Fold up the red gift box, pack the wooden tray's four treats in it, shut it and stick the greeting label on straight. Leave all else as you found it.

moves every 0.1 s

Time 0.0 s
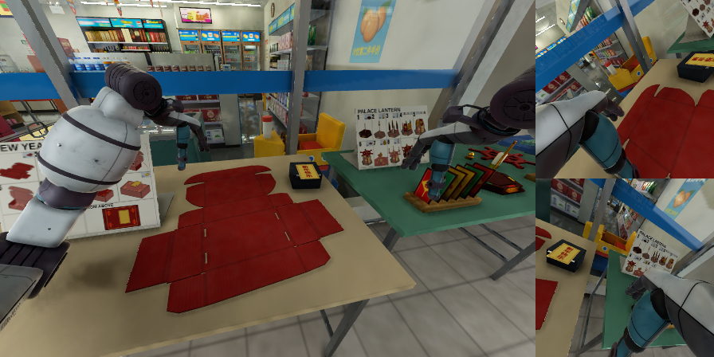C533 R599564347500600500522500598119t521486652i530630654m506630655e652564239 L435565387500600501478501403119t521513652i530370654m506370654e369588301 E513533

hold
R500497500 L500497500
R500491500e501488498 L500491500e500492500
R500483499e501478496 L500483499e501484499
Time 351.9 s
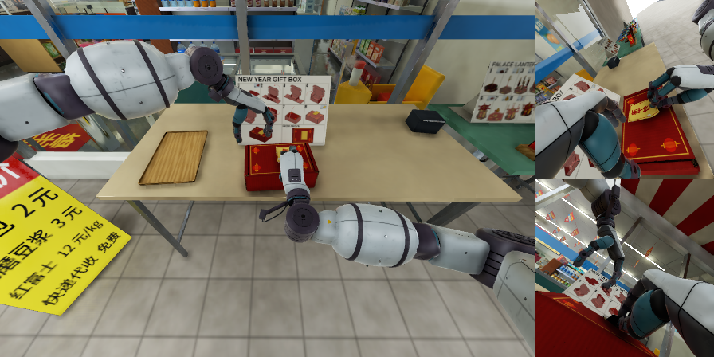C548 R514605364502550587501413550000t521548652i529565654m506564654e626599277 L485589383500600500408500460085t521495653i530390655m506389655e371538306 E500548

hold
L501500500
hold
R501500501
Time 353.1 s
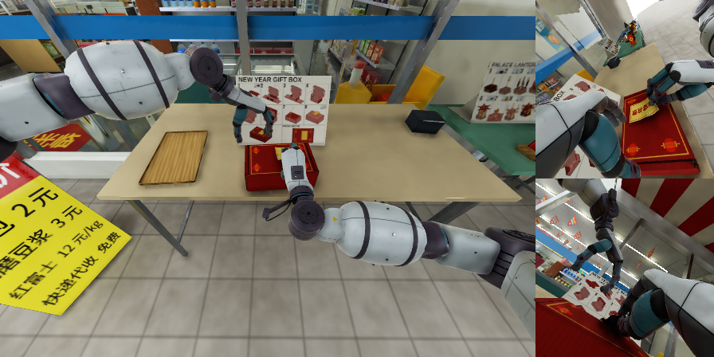C548 R515602364497550587498413550000t521548652i529565654m506564654e629597277 L486589383500600500408501460085t521495653i530390655m506389655e371538306 E500548

R502504499500491500500e516487492
R502510500t502508498i500495499m500497499e507495496
R500509500t502507498m500498499
R499504500i500496499 L499500500
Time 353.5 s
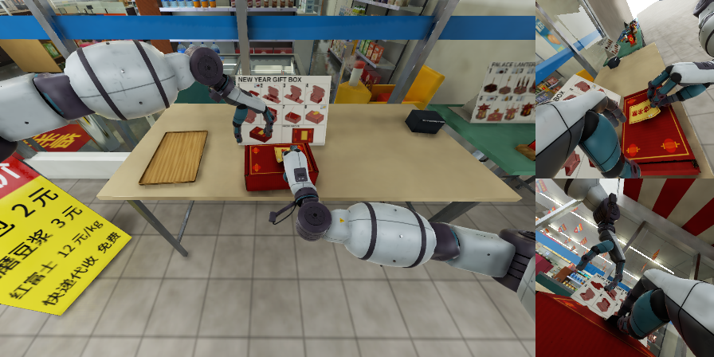C548 R515604364492550586495413550000t522548653i530565655m506564654e632594274 L486589383500600500408500460085t521495653i530390655m506389655e371538306 E500548

hold
hold
hold
hold
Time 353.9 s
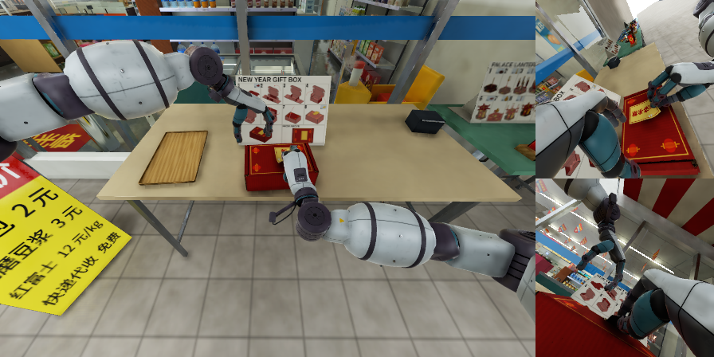C548 R515604364492550586495413550000t522548653i530565655m506564654e632594274 L485589383500600501408500460085t521495653i530390655m506389655e371538306 E500548

hold
hold
hold
R500495500 L510506499499501502500
R500491500 L520512498498502504500
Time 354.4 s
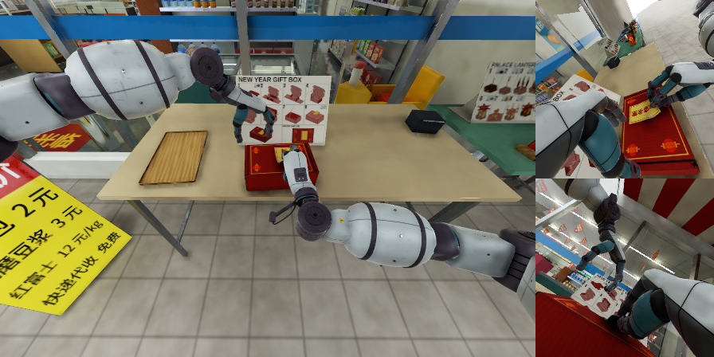C548 R515604364492550586495413550000t522548653i530565655m506564654e632594274 L486589383500600500408500460085t521495653i530390655m506389655e372538307 E500548

R500493501500498500500 L525515498498503505500
R500498501500497500500 L524514498498503505500e521498514
R500502501 L523514497499503504500e522498514
R499506500 L521514498499503504500e520500512
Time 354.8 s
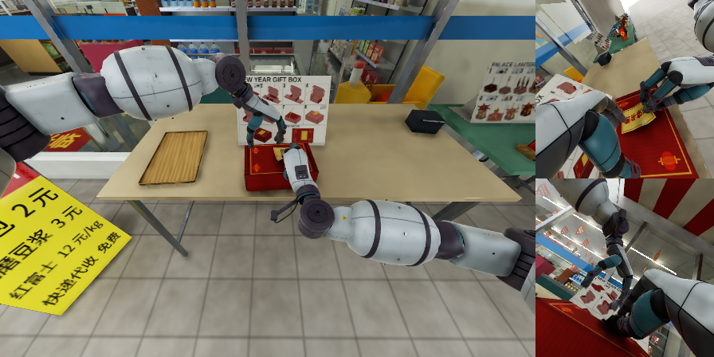C548 R514602364490550586494413550000t522548653i530565655m506564654e633593274 L496596382493600497407492464085t521495653i530390655m506389655e382538313 E500548

L515520498498503504500e519504511
R500502500 L510522499498503504500
L505519500
L501513500
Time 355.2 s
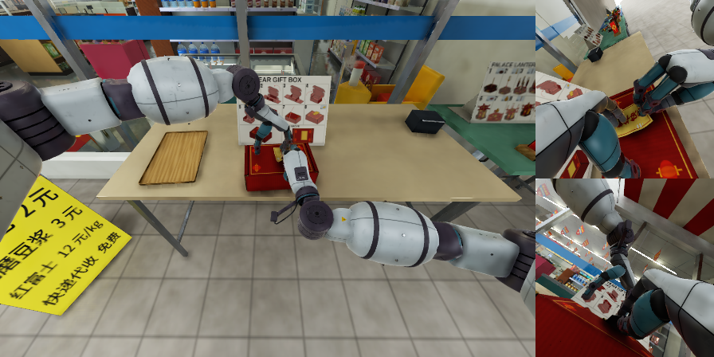C548 R514604364490550586494413550000t522548653i530564655m506564654e633593274 L502605381487599495406486468085t521495653i530390655m506389655e388540317 E500548

L499509500
L498511499
Ri500495498 L499511500
Rt501509497m501497499 L499511500i500499500
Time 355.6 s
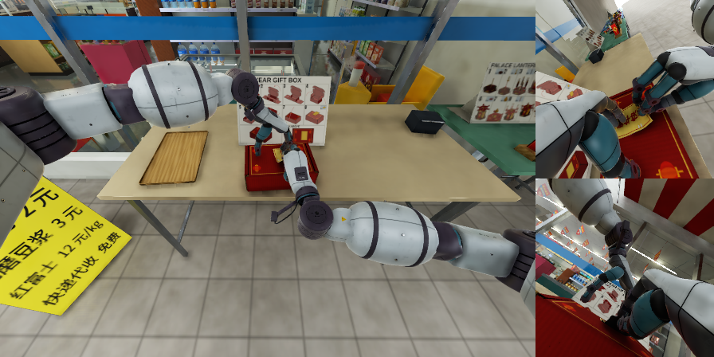C548 R514604365490550586494413550000t522548653i530564654m506565654e633594274 L502606382490599496406489468085t521495653i530390654m506389655e388542317 E500548

Rt502511496i500494497m501496498
Ri499495498 Li500497500
Ri499494498m500495498
L499512500
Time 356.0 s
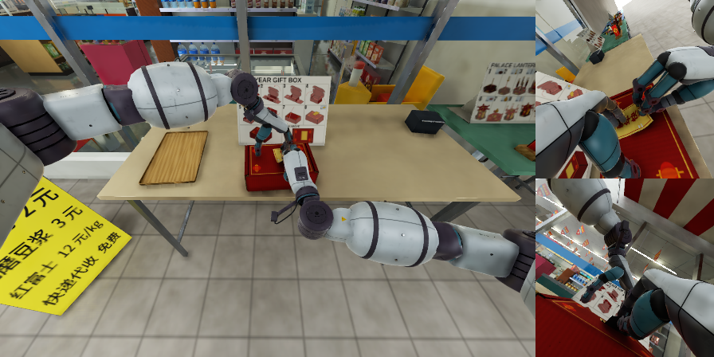C548 R514604365490550586494413550000t522548652i530564654m506565654e633594274 L502606382490599496406490468085t521495653i530391654m506389654e387543317 E500548

Rt501508498i500496499m500497499 L499513500i499497501
R500498500t500503499i500499499m500499499 Li499496501
R500496501499500500500t500501500i500501500m500501500 L498513499
R500494504492500500500t500500499 Li499495500
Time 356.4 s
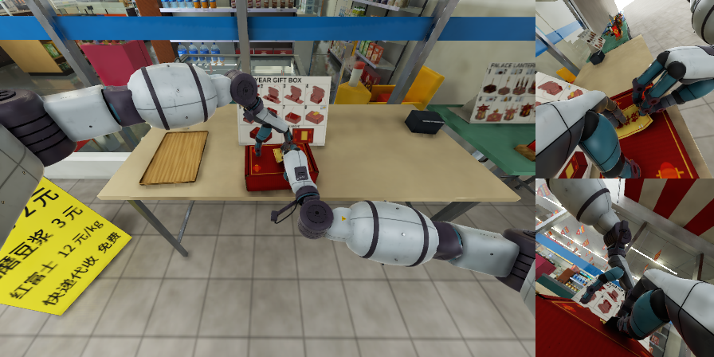C548 R514603365490551586494414550000t521546653i530564654m506565654e633593275 L502606382491600496406491468084t521495653i530391655m506389655e387543317 E500548

R500493506485500500500t500500499i500502500m500502500e502483512 Li500495500
R500493506482500499500i500502500m500502500e502479515 Li500495500
R500494505481500498500t500500499i500504500m500504500e501478516 Li500494500
R500496503480500498500t500496499i500509500m500508500e500479515 Li500494499
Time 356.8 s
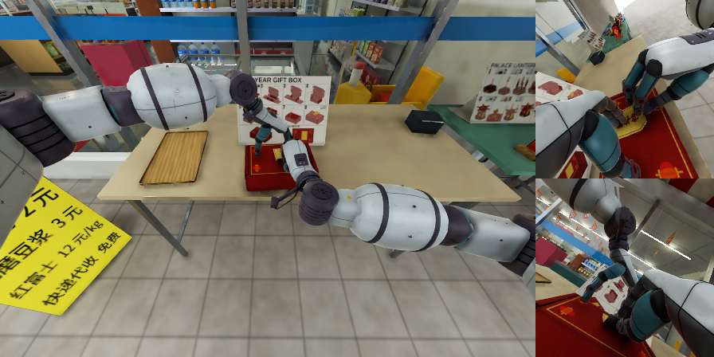C548 R514602366491569571493428569003t521543653i530566654m506567654e634586280 L502606382492600496406491468085t521495653i530391655m506389654e387543317 E500548

R500497502480500499500t500495499m500508500e499480515
R500498502481500499500t500496500i500506501 Li500494499
R500498501481500499500
R500498500480500499500e496479515
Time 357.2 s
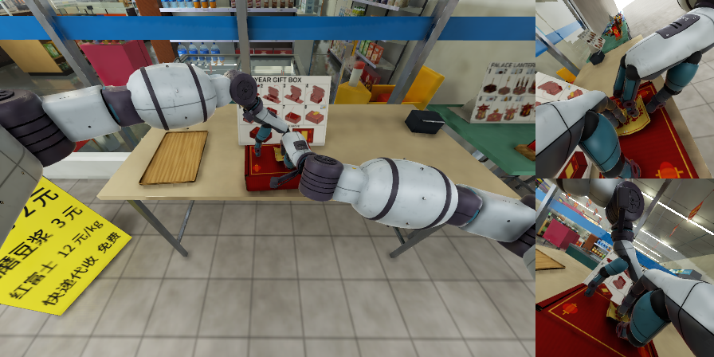C548 R514603366492586550492450586017t521537653i530575655m506575654e633579286 L502606381491600496406491468085t521495653i530390654m506389654e387543317 E500548

R500499499481500499500t501499500 Li500493500
R501499498484500499500t501501500
R500501496488500499500t500502500
R501501495492500499500t500503500
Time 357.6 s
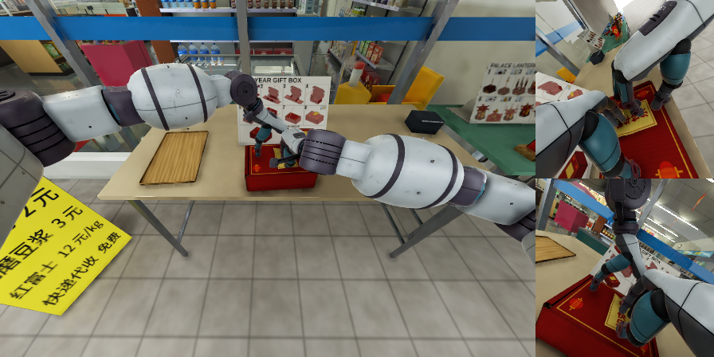C548 R514603364493595531491469595017t522538653i530575655m506575654e631573291 L502606382491600497406490468086t521495653i530389654m506389654e387543317 E500548

R501501494494500499500
R502500492
R501499492 Li500495500m499501501
R501500496
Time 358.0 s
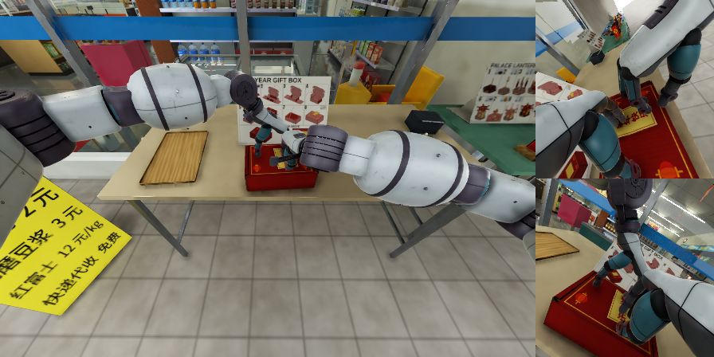C548 R515603360494597524491475596014t522540653i530575655m506575654e632572290 L502606382491600497406490468086t521495653i530389654m506389654e387543317 E500548

R500501500
hold
R500502502 L499513501m500500502
Li501494500
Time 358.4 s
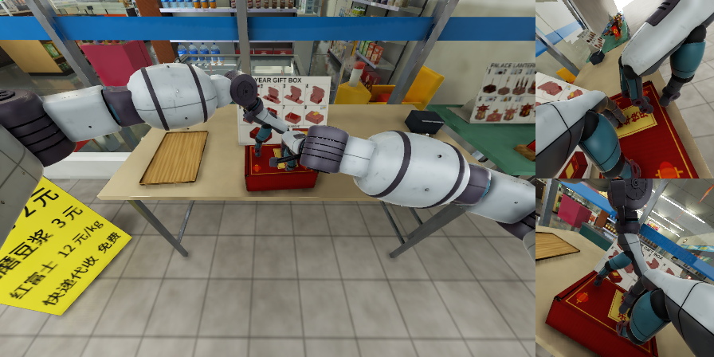C548 R515602359494597524491475596014t522540653i530575655m506575654e632572291 L502606382491600497406490468085t521495653i529390655m506389654e387543317 E500548

Li501494500
R501502503
R501503503
R500503503e501497501 Lm499499501
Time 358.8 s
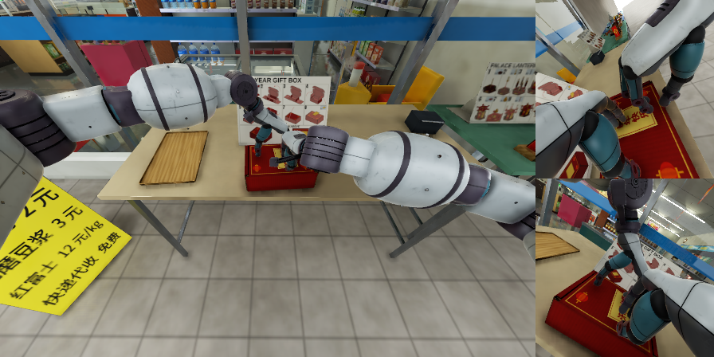C548 R515603359494597524491475596014t522540653i530575655m506575654e632573290 L502606382491600497406491468085t521495653i530389655m506390655e387543317 E500548

Li500496500
hold
hold
R511489493t500497500i500504499m500504500 L498513501498501505500m499499501
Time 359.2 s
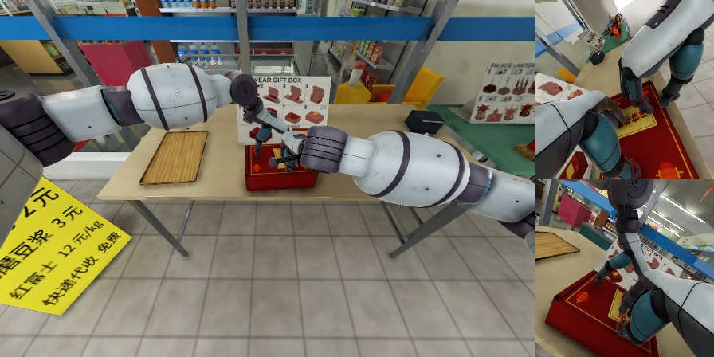C548 R515603359494597524491475596014t522540653i530575655m506575654e632572291 L502606382491600497406491468085t521495653i530389655m506390655e387543317 E500548

R523478486499499500500t500493500i500508499m500507500 L498513502498503505500
R536478489500497500500t500490500i500511500m500510500 L498513502498504505500i500497499
R544485497500494500500t500489500i500511500m500511500e539475460 L499513503498504505500
R548488502500493499500t500489500i500511500m500511500e541473454 L499513503498504505500i501498499m499498501
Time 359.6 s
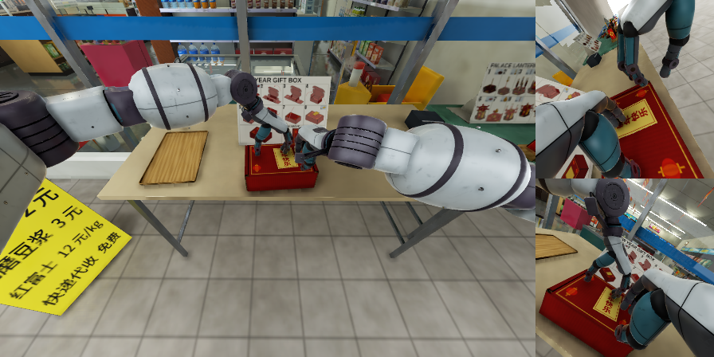C548 R528594354493597525486475596035t522530653i530586654m506586654e644564279 L502606382491600498404490473085t521495653i530388654m506390654e388544317 E500548

R549488503500492499500i500507500e537474451 L498513502498504504500i501498500
R548488503500492499500e534476450 Li501499500
R548488503500493500500e529475451 L498512501
R548489503500493500500 Lm498496502
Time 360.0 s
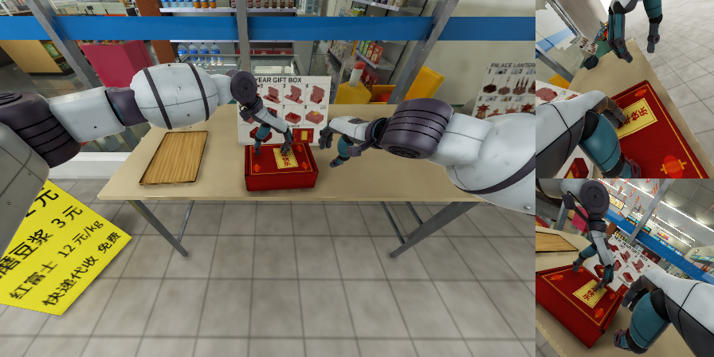C548 R548588354493597524475474593049t522523653i530593654m506593654e658553258 L502606383491600498403491477086t521495653i530387654m506391654e388544318 E500548

R546489503500493500500 Li501500501
R529493502500495500500 Li501501501m498495502
hold
Li501501500m498494501
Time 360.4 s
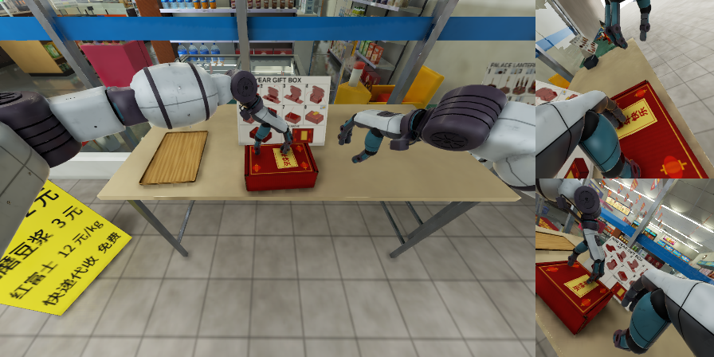C548 R560585354491597525468474591049t522523653i530593654m506593654e664547246 L502606383490600498403490477085t521495653i529388655m506391655e388544318 E500548

hold
Li501502500m498493501
R501502502
R501502502 Li501503500
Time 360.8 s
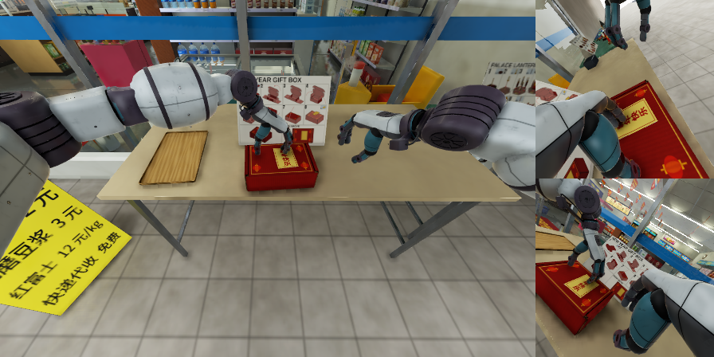C548 R560585354491597524468474591049t522523653i530593654m506593654e664547246 L502606383491600498403490477085t521495653i530388654m505391654e388544318 E500548

R501502502 Lm499493501
hold
Li501504501m499492502
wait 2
L498510503m499491501
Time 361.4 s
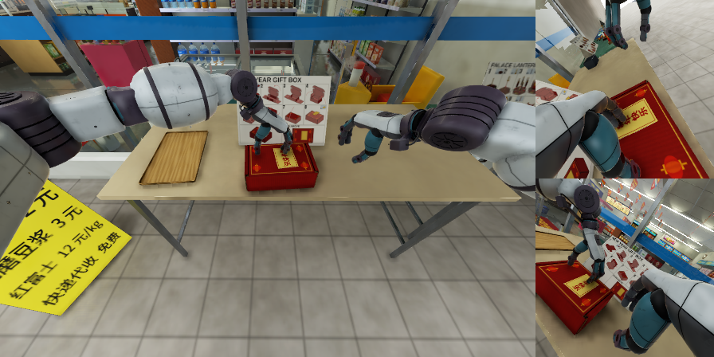C548 R561585354491597524468474591049t522523653i530593654m506593654e664547246 L502606383491600498403490477085t521495653i530388655m506390654e388544318 E500548

L497508504i500505500
L499508497e505494503
L500508488
L502508481
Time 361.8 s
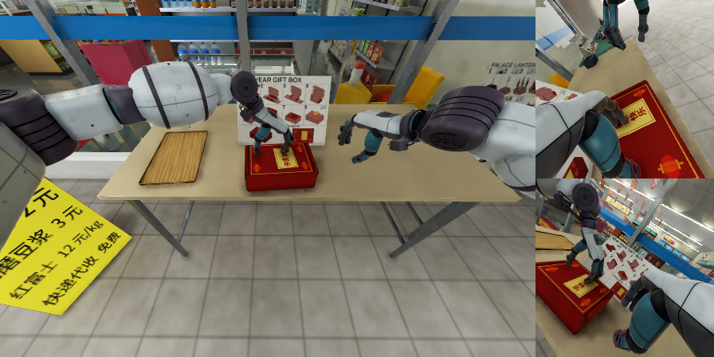C548 R561585354491597524468474591049t522523653i530593654m506593654e664547245 L502606380489599498403489476085t521495653i530392655m503386654e388543317 E500548

L503508478i500498500
L503508477i500497500m502497502
L503508478498501503500
L502508478m503500502e498497499
